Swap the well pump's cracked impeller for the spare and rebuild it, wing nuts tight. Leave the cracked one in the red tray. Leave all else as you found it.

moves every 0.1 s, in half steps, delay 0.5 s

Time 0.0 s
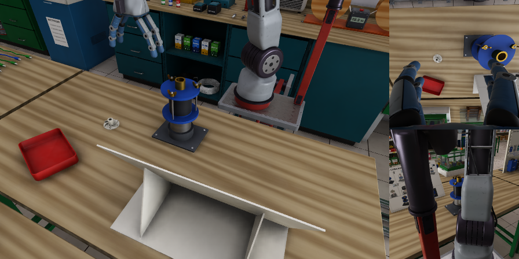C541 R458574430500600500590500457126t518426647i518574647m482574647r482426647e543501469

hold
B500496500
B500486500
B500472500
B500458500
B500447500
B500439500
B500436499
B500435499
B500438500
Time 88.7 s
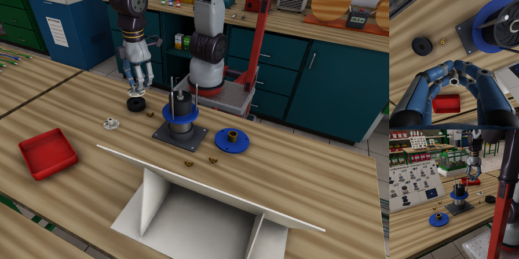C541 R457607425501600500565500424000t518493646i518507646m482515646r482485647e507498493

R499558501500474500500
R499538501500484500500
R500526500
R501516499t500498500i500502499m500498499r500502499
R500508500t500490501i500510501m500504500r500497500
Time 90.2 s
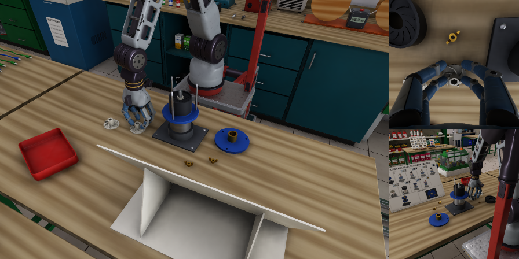C541 R453645426500600500590500457028t518478647i518522647m482522646r482478646e489507471

R508374497500520500500t500489500i500512500m500511500r500489500
R514370497500520500500t500489500i500512500m500511500r500488500
R518370495500520500500m500508500
R529374492501520499500r500495500
R541378488501520499500
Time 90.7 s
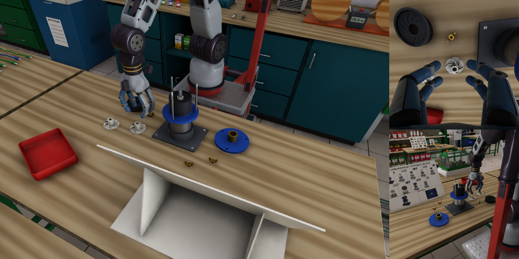C541 R454628426500600500586500449052t518466647i518533647m482534647r482466646e496503479

R559392483501520499500
R578412480500520500500
R599458475499520499500
R611504471500520497500
R605548472501520499500
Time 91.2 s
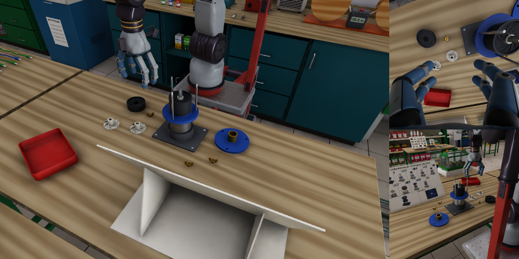C541 R458598425499600500577500436077t518453647i518546647m482546647r482454647e509498495

R590574476501518499500
R556596486499512499500
R524606495
R506594500
R500572500t500502500i500499500m500499500r500502500
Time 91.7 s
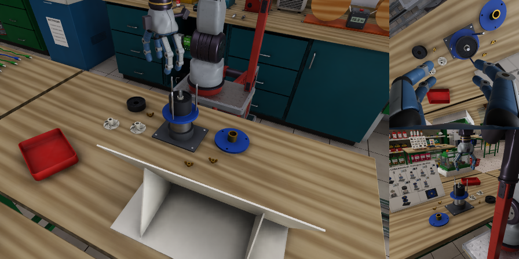C541 R479581420499600500564500423078t518453647i518547647m482547647r482453647e516497504

R500550500t500505500i500495500m500495500r500505500
R500536500t500509500i500492500m500492500r500509500
R500520500t500510500i500489500m500489500r500511500
R500508500t500501500i500498500m500498500r500503500
Rt500506499i500490499m500490499r500510499
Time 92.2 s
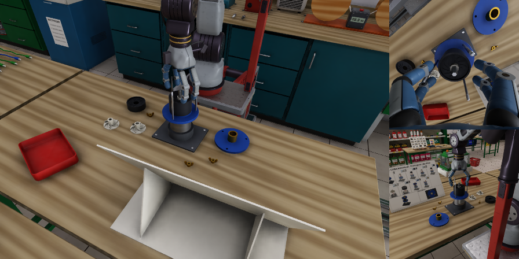C541 R492604417500600500557500418078t518453647i518547647m482547647r482453647e514498498

R500504500t500513497i500480496m500480496r500519496
Rt500518496i500474494m500474494r500526494
R500502500
R500500500t500516497i500475495
R500492500
R500482500
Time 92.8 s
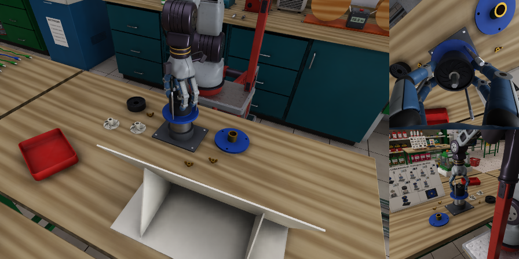C541 R492612417500600500557500418063t518461647i518540647m482540647r482461647e513498494

R500468500
R500454500
R500430500
R500408497
R509398490
R523406475
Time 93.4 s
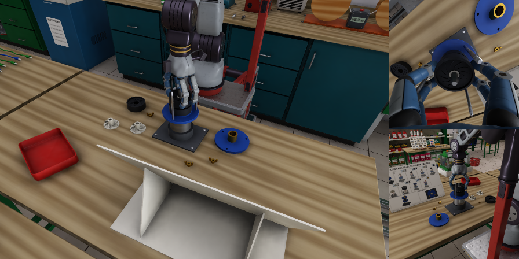C541 R492610417500600500557500418061t519462646i518539646m482539646r482462646e513498494

R549438450
R572476428
R587514414
R588538413
R586558413
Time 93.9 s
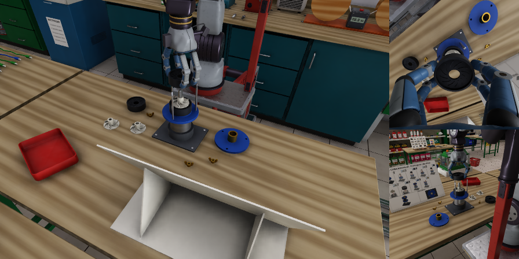C541 R493589415500600499557500418061t519462646i518539646m482539646r482462646e516497502

R581570417
R577580422
R573586426
R569594431
R564602436
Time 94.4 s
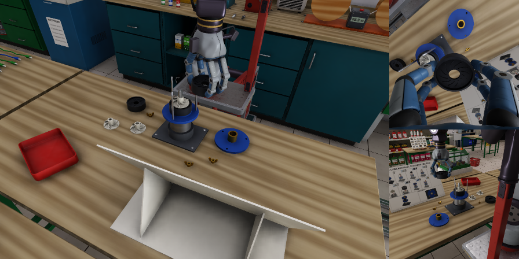C541 R512588396499600500557501418061t519462646i518539646m482539646r482462646e515499489

R556610445
R547616451
R534614463
R523606475
R511584488
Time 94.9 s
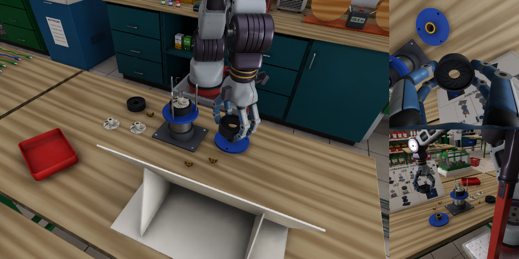C541 R530606379499600500557501418061t519462646i518539646m482539646r482462646e521506464

R505564494t500512498i500481497m500481497r500519497
R501542499t500504500i500493500m500494500r500506500
R500532500t500499500i500501500m500501500r500499500
R499518501
R500508500
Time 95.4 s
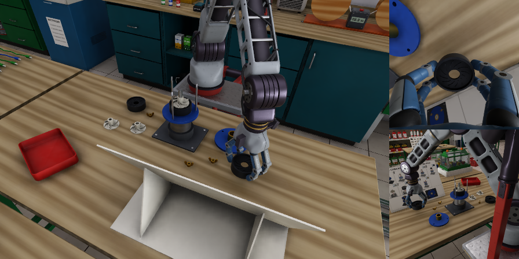C541 R541637367499600500557501418061t519462646i518539646m482539646r482462646e527518444

R500502500t500499500i500501500m500501500r500499500
Rt500497500i500502500m500502500r500498500
Rt500493500i500507500m500507500r500493500
Rt500493500
Rt500496500i500504500m500504500
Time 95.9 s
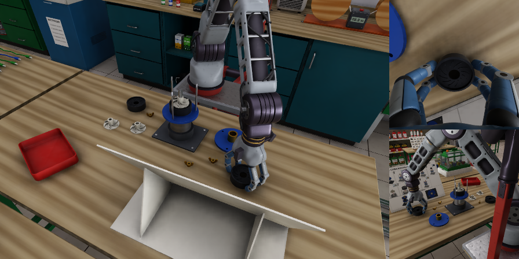C541 R541646367500600500557500418065t519460646i518541646m482541646r482460646e528522438

R500498500
R500482500
R500460500500502500500t500502500i500498500m500498500r500502500
R499434501500506500500t500506500i500495500m500495500r500506500
R496416504501512499500t500509500i500491500m500491500r500509500
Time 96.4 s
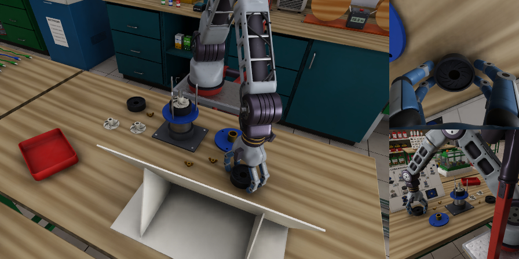C541 R541646367500600500557500418076t519454646i518546646m482546646r482454646e528522438

R489396512500516500500t500511500i500489500m500490500r500511500
R481386521500518500500t500511500i500489500m500489500r500511500
R469384534500518500500t500511500i500489500m500489500r500511500
R459392544501520499500t500511500i500489500m500488500r500512500
R449402556501520501500t500501500i500498500m500498500r500502500
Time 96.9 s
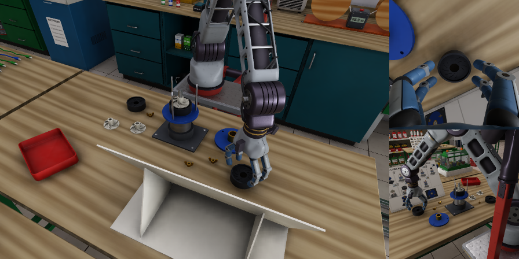C541 R541636367500600500555500416071t519457646i518544646m482544646r482456646e528519441

R440414565501518501500t500506499i500490498m500490498r500510498
R431428575501518501500t500502500i500498500m500498500r500501500
R427438580500518500500t500504500i500496500m500496500r500504500
R424452585500518500500t500504499i500494499m500494499r500505499
R420462590503518500500t500500501i500500501m500500501r500499501
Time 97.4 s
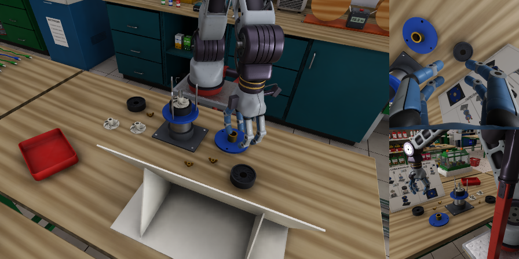C541 R534608375501600499540499408038t519474646i518528647m482528647r482473646e523508459

R416476591503520500500t500501500i500499500m500499500r500501500
R417486590501518501500t500507498i500491497m500491497r500510497
R424502582501518501500t499500500i500500501m500501500r500500501
R435520571501518501500t500498501i500502501m500503501r500498501
R459552544501512501500m500505502
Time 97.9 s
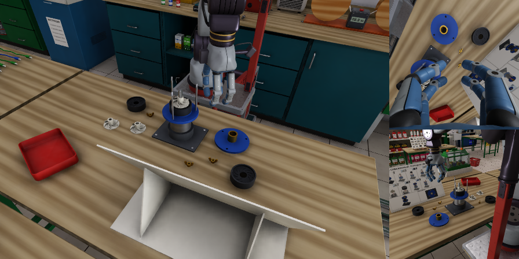C541 R516591395500600499525499403027t519478646i518521646m482521646r482478645e517500483

R484576518
R496580502
R500562500t500501500i500499500m500499500r500501500
R500546500t500505500i500495500m500495500r500504500
R500534500
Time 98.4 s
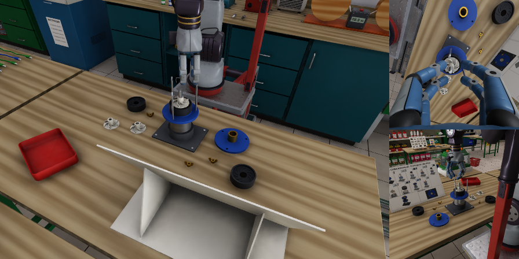C541 R498591415501600499510499400025t518479646i518520646m482520646r482480646e516497502

R500520500t500505500i500495500m500495500r500504500
R501508499t500505500i500495500m500495500r500504500
Rt500505500i500495500m500495500r500504500
Rt500505500i500495500m500495500r500504500
Rt500505500i500495500m500499500r500499500
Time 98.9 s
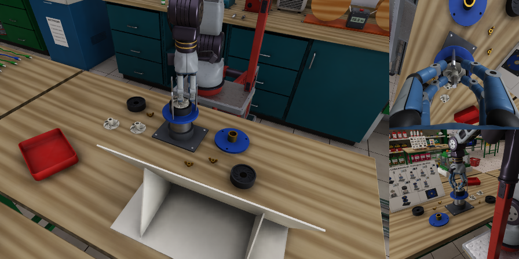C541 R496608417500600500508500400022t519481647i518519647m482520647r482480646e514498497

Rt500505500i500495500m500500499r500499500
Rt500505500i500495500m500500499
Rt500505500i500495500
Rt500501499i500498499m500498499r500502499
Rt500505497i500492496m500490497r500510497
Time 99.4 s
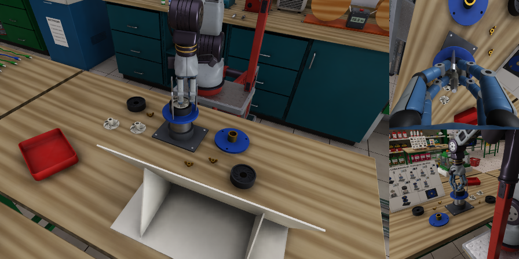C541 R496610417500600500508500400008t519489647i518512647m482515647r482484647e514498495

Rt500507496i500489494m500488495r500513495
Rt500506497i500491495m500489496r500511496
Rt500501500i500497499m500496499r500504499
R500494500t500501499
R500484500i500498499
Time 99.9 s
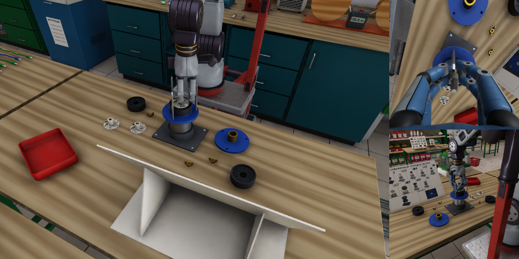C541 R496610417500600500508500400000t519494647i518508647m482515646r482483646e514498495

R500470500
R500460500
R500440500
R497420500500502500500i500497498
R486410498500508500500i500497498
R469416493500514500500i500497499
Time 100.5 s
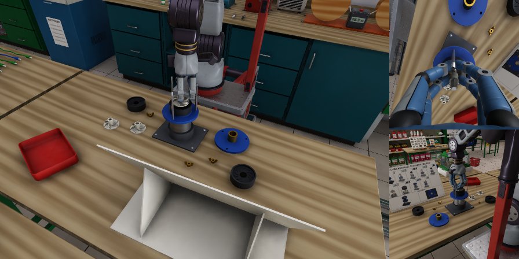C541 R496608417500600500508500400000t519494646i518507646m482514647r482484646e514498496

R436442484500520500500
R401472477501524501500
R381506472503526500500
R379526473500526500500
R383546474500526500500
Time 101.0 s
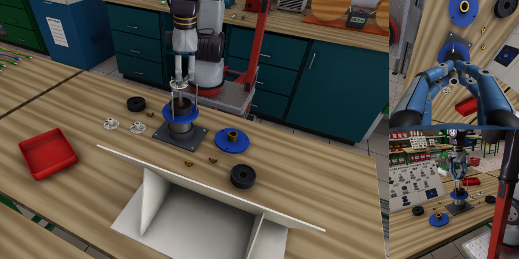C541 R494589417500600499504499400000t519494646i518507645m482515647r482484646e516497504

R388560474500526503500
R396576475500526503500
R404586477500526503500
R416598482499526501500
R427606485499526501500
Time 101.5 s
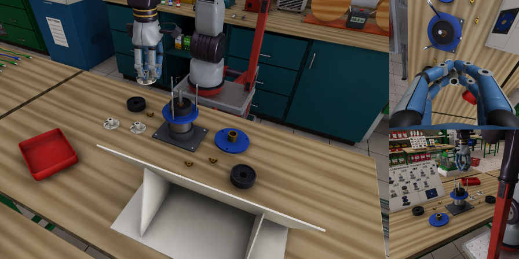C541 R468587411501600500483500401000t519494646i518507646m482515647r482484646e511498493

R441614487499526501500
R453620486500526503500
R469614493500526503500
R483604495499526501500
R493582499499522501500
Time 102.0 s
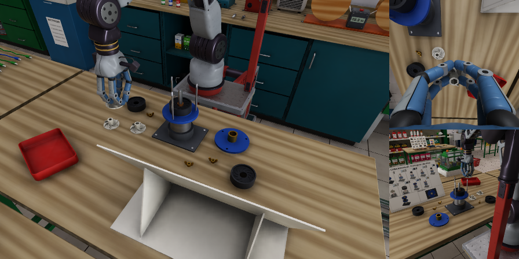C541 R443608405501600500461500408000t519494646i518507646m482515647r482484646e495504475

R496562499500518500500
R500540500500512500500
R500528500
R501516501t500498500i500501500m500498499r500502499
R500510500t500491501i500509501m500503500r500497500
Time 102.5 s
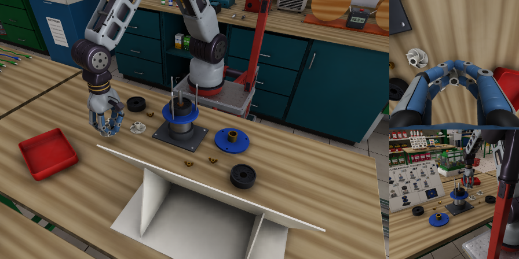C541 R434634403500600500442500418000t519494646i518507646m482515647r482484646e481514461

Rt500485501i500514501m500507500r500494500
Rt500487501i500514501m500508500r500494500
Rm500508500r500494500
Ri500504500m500506500r500497500
R500498500
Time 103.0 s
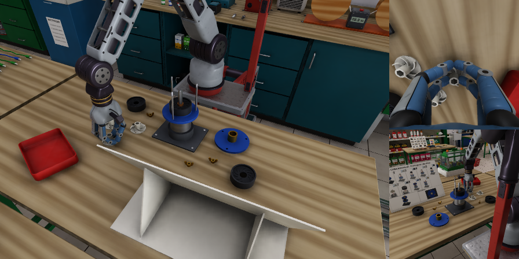C541 R434645403500600500435500424000t519492646i518508646m482515647r482484646e477518457

R500482500t500496500i500504500m500504501r500497501
R500460500500498500500t500493500i500507500m500506501r500493501
R503432500500496500500t500490500i500510500m500508500r500490500
R507412501500492500500t500489500i500511500m500510500r500489500
R517394505500490500500t500489500i500511500m500511500r500489500
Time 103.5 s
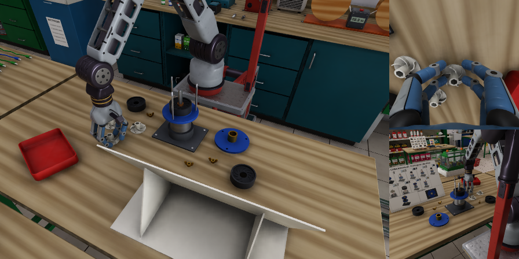C541 R434645403500600500435500424028t519478647i518522647m482523646r482477646e477518456

R529384507500490500500t500489500i500512500m500511500r500489500
R543382510500490500500t500489500i500512500m500511500r500488500
R557388512500490500500
R571400517501492499500
R584408521501492499500
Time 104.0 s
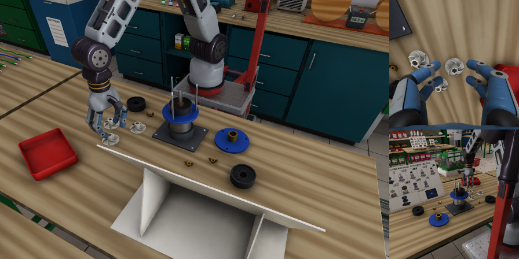C541 R434632403500600500437500422049t519467647i518532647m482532647r482468647e482513462

R596422523501490499500
R604434525500490500500
R612450526500490500500
R619464528501490499500
R619486528501490499500
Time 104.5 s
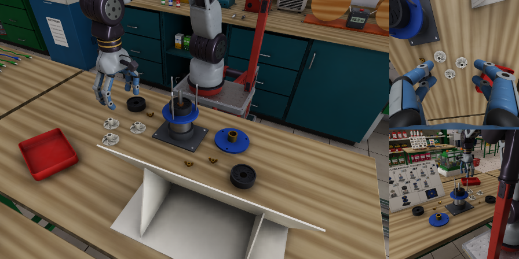C541 R449601406500600500445500417078t519453647i518547647m482546647r482453647e497503477

R612508526500492497500
R580542519500492497500
R544574511
R516598504
R504606501
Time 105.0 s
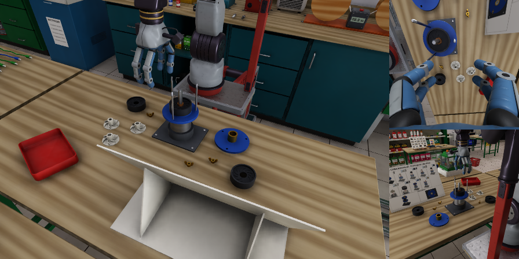C541 R474588412499600500452499412078t519453647i518547647m482546647r482453647e512498495

R500592500
R500568500500498500500t500501500i500499500m500499500r500501500
R500546500t500505500i500496500m500496500r500504500
R500536500t500508500i500492500m500492500r500508500
R500520500t500510500i500490500m500490500r500510500
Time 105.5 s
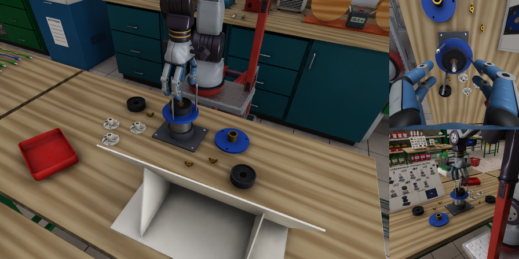C541 R491603417500600500456500410078t519453647i518547647m482546647r482453647e515498499

R500510500t500506500i500494500m500494500r500506500
Rt500505499i500492499m500492499r500507499
Rt500512498i500482497m500483497r500517497
R500502500t500518496i500474494m500475494r500525494
Ri500475495r500524495
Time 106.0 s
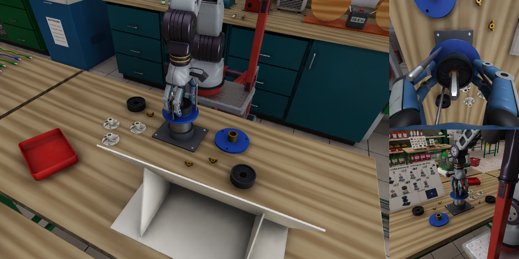C541 R491618417500600500457500410067t519459647i518542647m482541647r482458647e512499490

R500500500m500476495
R500492500
R500484500
R500470500
R500458500
R500434500
R500414500
R501394499
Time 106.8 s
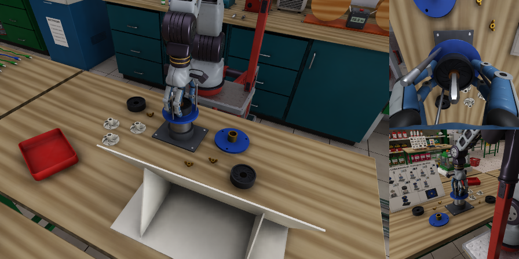C541 R491618417500600500457500410062t519461646i518539646m482538646r482462646e512499489

R506386497
R529404489
R557436479
R588480469
R609514464
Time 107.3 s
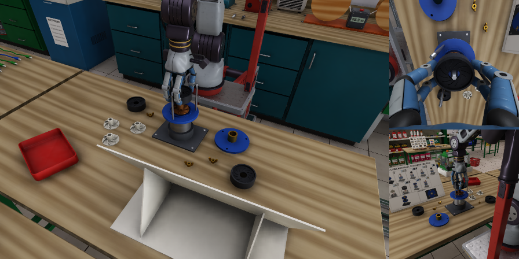C541 R491604417500600500457500410062t519461646i518539646m482538646r482462646e514498497

R617540461
R614552461
R610564463
R606570464
R603576465
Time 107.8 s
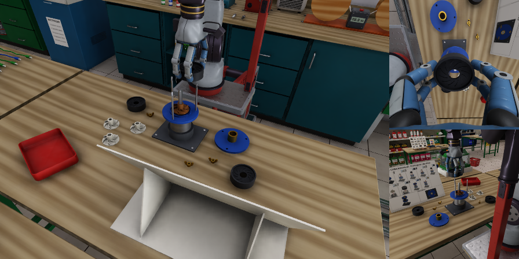C541 R499584414500600500457500410062t519461646i518539646m482538646r482462646e516497503

R599582466
R596588469
R592590471
R587596471
R580602473
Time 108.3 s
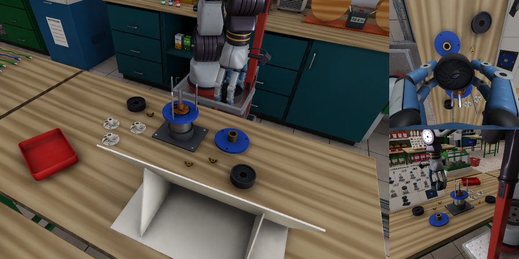C541 R528596404499600501457500410062t519461646i518539646m482538646r482462646e519499489

R564604477
R545598484
R525578490
R513560495t499513498i501480497m501481497r501518497
R504542498t500505499i500492499m500493499r500507499
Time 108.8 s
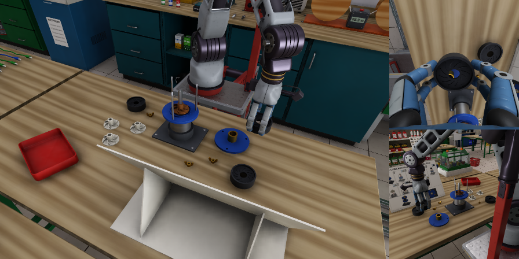C541 R555619395499600501457500410062t519461646i518539646m482538646r482462646e529504469

R500532500t500499500i500501500m500501500r500499500
R499518501
R500510500
Rt500499500i500501500m500501500r500499500
Rt500498500i500502500m500502500r500498500
